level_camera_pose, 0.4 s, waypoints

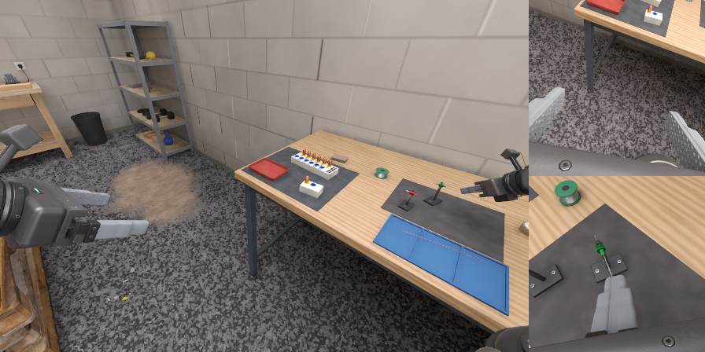R 672 424 571, -12 70 70, 97 -5 22, 0. L -245 244 267, 41 64 65, 84 2 -55, 110. Base. Camera 1345, 0 54 84, 100 0 0
R668606393488570570597495522000 L439561317541564565584502445110 B500500500

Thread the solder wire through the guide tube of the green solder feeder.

R666607398487571569597495523000 B500500499
